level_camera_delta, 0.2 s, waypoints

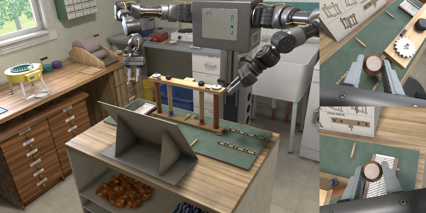R -188 588 1477, -12 82 -56, -98 0 21, 32. L 271 560 1205, -71 70 7, 10 0 100, 32. Base. Camera 826, -4 46 89, 100 8 0

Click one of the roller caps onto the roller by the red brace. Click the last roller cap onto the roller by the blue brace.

R538458500501496499468 L485464525500500500468
